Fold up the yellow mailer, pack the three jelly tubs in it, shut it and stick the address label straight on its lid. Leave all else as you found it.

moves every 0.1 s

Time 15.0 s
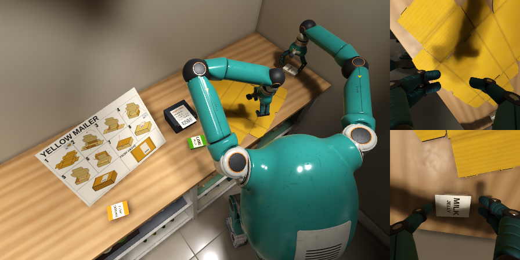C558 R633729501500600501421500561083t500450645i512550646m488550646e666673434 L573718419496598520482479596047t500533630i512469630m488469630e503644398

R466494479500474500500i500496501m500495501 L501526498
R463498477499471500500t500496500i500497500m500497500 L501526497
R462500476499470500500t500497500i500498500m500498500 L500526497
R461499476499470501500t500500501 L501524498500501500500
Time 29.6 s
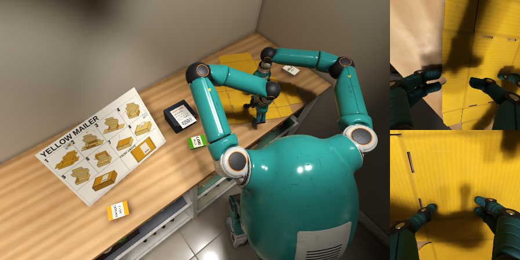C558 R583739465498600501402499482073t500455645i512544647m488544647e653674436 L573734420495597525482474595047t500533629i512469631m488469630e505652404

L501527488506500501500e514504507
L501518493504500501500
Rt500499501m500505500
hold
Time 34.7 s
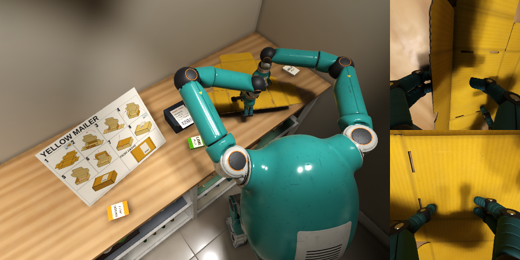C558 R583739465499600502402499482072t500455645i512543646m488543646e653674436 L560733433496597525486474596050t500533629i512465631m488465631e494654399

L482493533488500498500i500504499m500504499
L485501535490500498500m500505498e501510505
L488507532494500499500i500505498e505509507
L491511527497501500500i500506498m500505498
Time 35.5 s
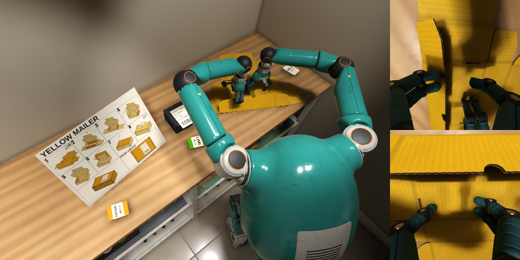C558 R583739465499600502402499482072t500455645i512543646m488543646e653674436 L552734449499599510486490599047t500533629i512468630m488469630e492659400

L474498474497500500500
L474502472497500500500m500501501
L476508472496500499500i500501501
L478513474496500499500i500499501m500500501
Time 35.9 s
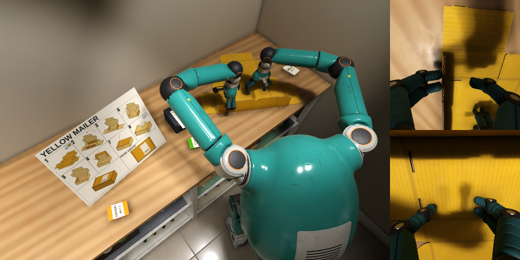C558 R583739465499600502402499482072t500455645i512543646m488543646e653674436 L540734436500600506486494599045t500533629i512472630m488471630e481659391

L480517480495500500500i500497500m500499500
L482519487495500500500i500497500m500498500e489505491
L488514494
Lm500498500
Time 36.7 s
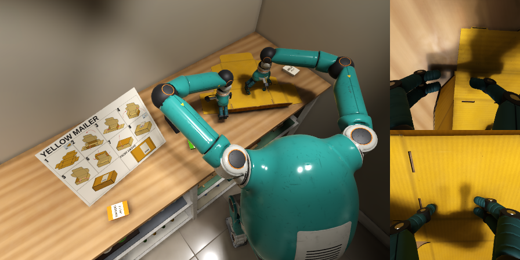C558 R583739465499600502402499482072t500455645i512543646m488543646e653674436 L533740429500600500486500599047t500533629i512469630m488468630e475661386

L491497525
L496494533
L505493535
L516492532m500501500
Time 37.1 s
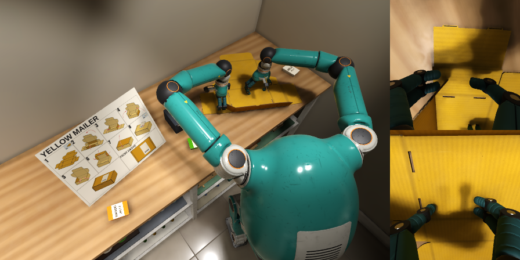C558 R583739465499600502402499482072t500455645i512543646m488543646e653674436 L533737442500600500486500599048t500533629i512469630m488467631e479662391

L525493526
L531496516m500502500
L534500506e524497516
L530504496e518497511
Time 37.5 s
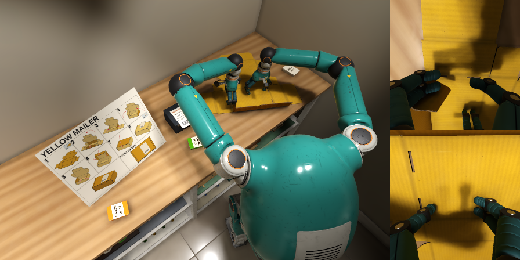C558 R583739465499600502402499482072t500455645i512543646m488543646e653674436 L546736447500600500486500599047t500533629i512469630m488469631e489662399

L524507489e511497506
L518509485
L513509485
L500501500
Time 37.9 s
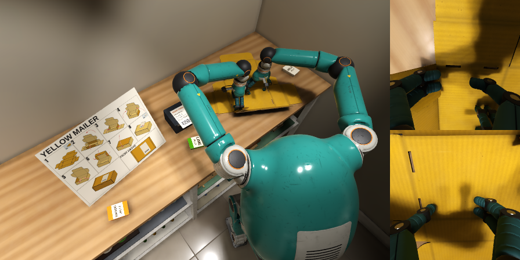C558 R583739465499600502402499482072t500455645i512543646m488543646e653674436 L553739441500600500486500599047t500533629i512469630m488470631e493661401

L486490518m500499500
L476482520
L472479510500499500500m500499500
L470481503500494499500
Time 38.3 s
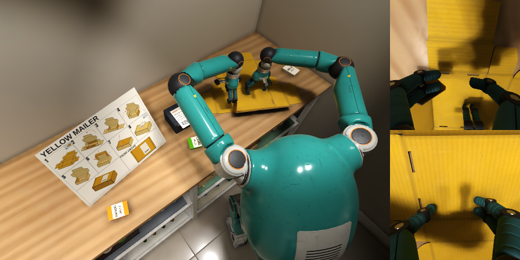C558 R583739465499600502402499482072t500455645i512543646m488543646e653674436 L542731447500600500485500599047t500533629i512469630m488469631e489660398

L469486501499487498500
L470494504499477496500
L472501508499469495500e484500486
L473507508498465495500e486502488
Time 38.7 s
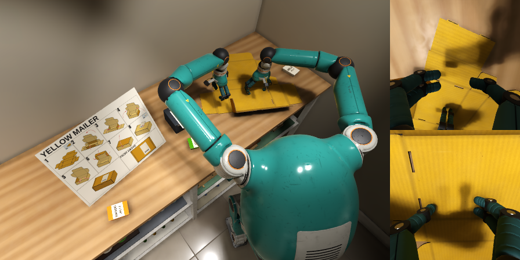C558 R583739465499600502402499482072t500455645i512543646m488543646e653674436 L531728448505600500455502590047t500533629i512469630m488469631e481659391

L474508506497464494500e485504487
L474510502497465494500e484505486
L475512497496465494500e483506484
L476513494495465494500e483505482
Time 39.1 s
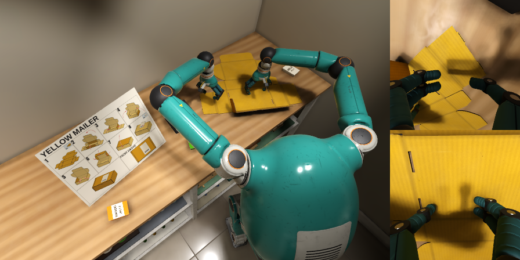C558 R583739465499600502402499482072t500455645i512543646m488543646e653674436 L519733447515599501413513548047t500533629i512469630m488469631e474661385

L476515493495465494500e483504480
L482519495496473495500
L489525497497483497500
L495524500499492499500
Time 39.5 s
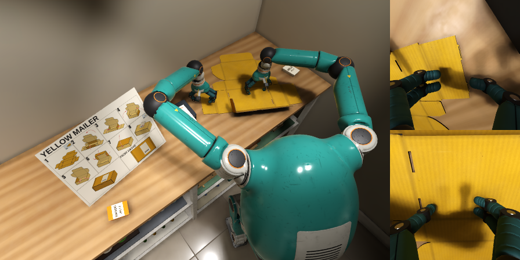C558 R583739465499600502402499482072t500455645i512543646m488543646e653674436 L513741445520598503403520515047t500533629i512469630m488469631e468664379

L498519501
L499511501500500500500
L500505501t500500501
hold
Lt500501502
hold
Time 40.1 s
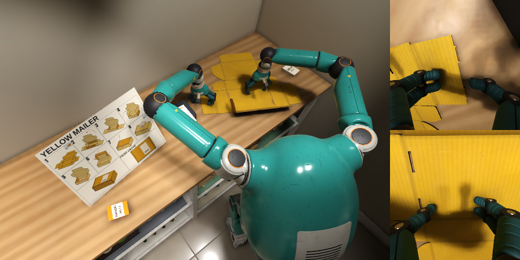C558 R583739465499600502402499482072t500455645i512543646m488543646e653674436 L512744445520598504403519514046t500532628i512469630m488469631e468665379

L505504501
L511503501t500502503
L515502501
L516502501
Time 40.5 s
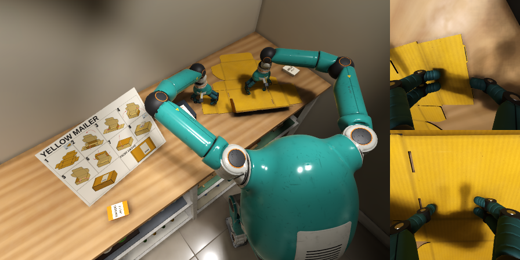C558 R583739465499600502402499482072t500455645i512543646m488543646e653674436 L516743445519598503403519514049t500535630i512469630m488469631e469665381

L511500501
L508497501t500497501
L506494501t500494500
L505491502t500492499
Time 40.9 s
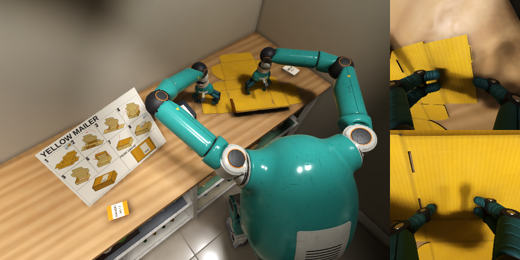C558 R583739465499600502402499482072t500454645i512543646m488543646e653674436 L517742445520598503403519513054t500540633i512469630m488469631e470664381

L506487502t500490498
L508484502t500489497
L512483503t500488497
L515484503t500488496
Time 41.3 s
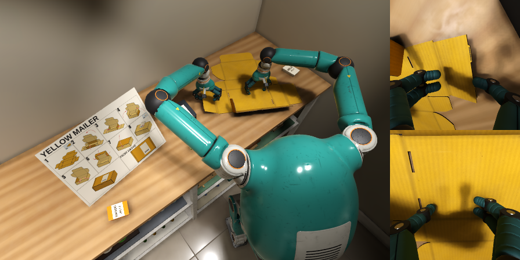C558 R583739465499600502402499482072t500454645i512543646m488543646e653674436 L519735445519598503403519513053t500539632i512469630m488469631e470662381

L518485503t500487496
L519487503t500486496
L507491502t500486497
L490496502
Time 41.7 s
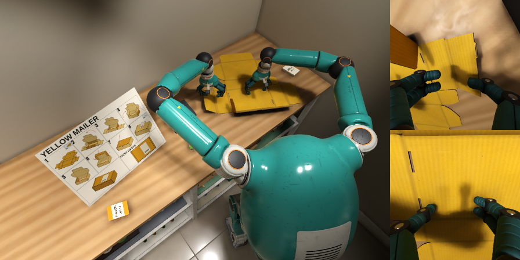C558 R583739465499600502402499482072t500455645i512543646m488543646e653674436 L522729446520598503403519514041t500527628i512469630m488469631e472660382

L483496514t500497500e501501502
L489495530t500505501e512500515
L502500539t500508501e521501525
L512507539e525507530
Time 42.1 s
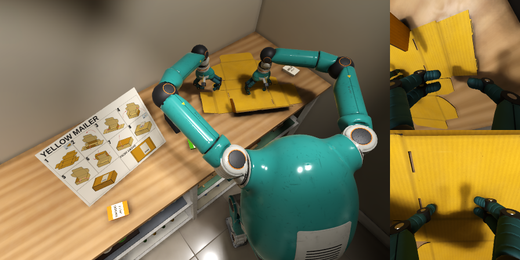C558 R583739465499600502402499482072t500455645i512543646m488543646e653674436 L519728458521598503403520514045t500531629i512469630m488469631e476661387

L521515534e526511530
L526524528e526513528
L522529520
L513531511
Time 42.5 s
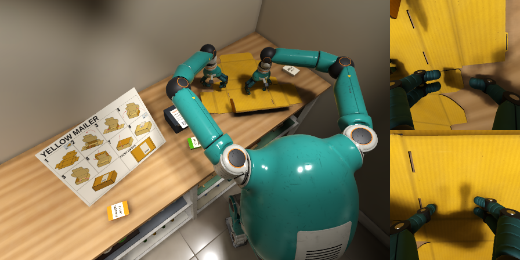C558 R583739465499600502402499482072t500455645i512543646m488543646e653674436 L528738468520598503403520514047t500533629i512469630m488469631e486666399

L505526505
L501519502
L500511501
hold
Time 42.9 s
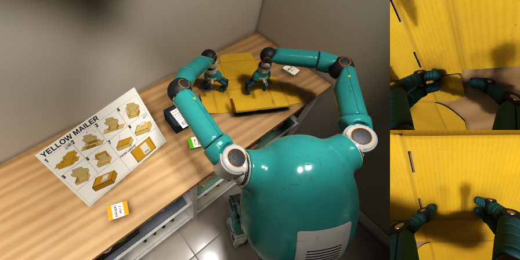C558 R583739465499600502402499482072t500455645i512543646m488543646e653674436 L529744468520598503403519514046t500532628i512469630m488469631e487669400

Lt500501502
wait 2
L504504502
L509503502t500502503
L513503502
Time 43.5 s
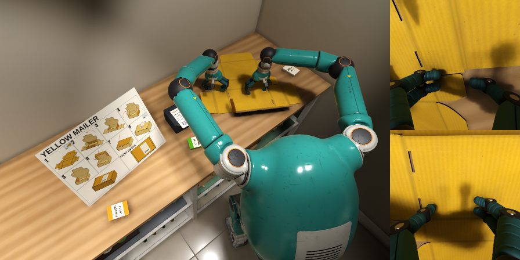C558 R583739465499600502402499482072t500455645i512543646m488543646e653674436 L530744468520598503403519514047t500533629i512469630m488469631e488669401

L513503502
L509500502
L505497502
L504494502t500498501
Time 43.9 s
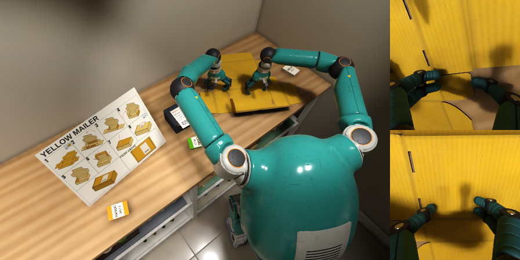C558 R583739465499600502402499482072t500454645i512543646m488543646e653674436 L533743468519598503403519514051t500537631i512469630m488469631e490669402

L504491502t500496499
L505488502500500499500
L505486502t500495498
L505484502t500499499
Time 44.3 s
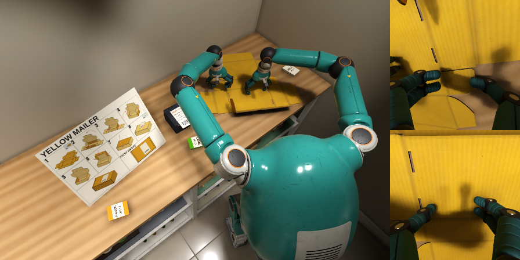C558 R583739465499600502402499482072t500455645i512543646m488543646e653674436 L535738469520598503403520514047t500533630i512469630m488469631e490667402

L507483503t500500499
L510485503
L511487503
L498493501
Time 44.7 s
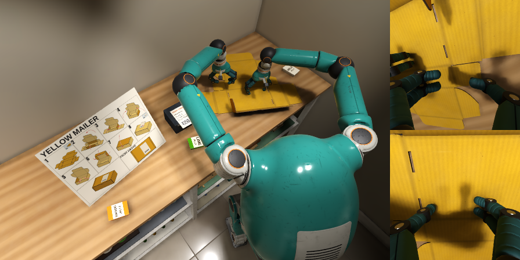C558 R583739465499600502402499482072t500455645i512543646m488543646e653674436 L539731469521598503403520514047t500533630i512469630m488469631e493664402

L483500499
L478510499500500497500
L483519500500500495500
L487525501501500494500
